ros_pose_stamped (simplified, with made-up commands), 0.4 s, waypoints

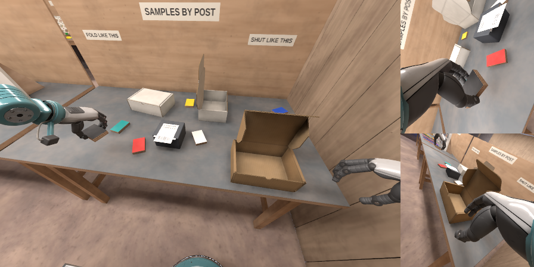R 388 -361 925, 0 25 -97, 71 68 18, 52, tips 15 13 124, 21 80 125, 4 80 125. L 490 460 924, 13 31 -94, -92 40 0, 49, tips 16 -15 124, 21 -79 125, 4 -79 125. Base. Head 8 45. Camera 187 11 1274, 70 10 -71, 14 -99 0
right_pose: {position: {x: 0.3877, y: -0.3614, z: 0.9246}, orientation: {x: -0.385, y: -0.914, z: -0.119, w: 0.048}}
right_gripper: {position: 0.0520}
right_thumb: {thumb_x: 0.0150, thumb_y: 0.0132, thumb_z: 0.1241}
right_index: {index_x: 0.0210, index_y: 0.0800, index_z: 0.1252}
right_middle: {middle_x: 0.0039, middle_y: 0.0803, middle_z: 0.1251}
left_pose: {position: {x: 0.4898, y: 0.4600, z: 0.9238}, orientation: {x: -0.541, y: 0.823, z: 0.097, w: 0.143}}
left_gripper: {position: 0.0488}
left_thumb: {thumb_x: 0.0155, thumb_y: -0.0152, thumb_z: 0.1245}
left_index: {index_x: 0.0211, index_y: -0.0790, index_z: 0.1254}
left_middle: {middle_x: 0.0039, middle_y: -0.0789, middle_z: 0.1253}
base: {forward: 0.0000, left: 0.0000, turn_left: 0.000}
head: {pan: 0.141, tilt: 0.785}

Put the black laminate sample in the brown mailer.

right_pose: {position: {x: 0.3880, y: -0.3613, z: 0.9244}, orientation: {x: -0.385, y: -0.914, z: -0.119, w: 0.048}}
right_gripper: {position: 0.0522}
right_thumb: {thumb_x: 0.0149, thumb_y: 0.0134, thumb_z: 0.1241}
right_index: {index_x: 0.0210, index_y: 0.0803, index_z: 0.1252}
right_middle: {middle_x: 0.0039, middle_y: 0.0800, middle_z: 0.1251}
left_pose: {position: {x: 0.4764, y: 0.3057, z: 0.9212}, orientation: {x: -0.355, y: 0.919, z: 0.063, w: 0.162}}
left_gripper: {position: 0.0342}
left_thumb: {thumb_x: 0.0178, thumb_y: -0.0448, thumb_z: 0.1175}
left_index: {index_x: 0.0205, index_y: -0.0575, index_z: 0.1209}
left_middle: {middle_x: 0.0041, middle_y: -0.0682, middle_z: 0.1231}
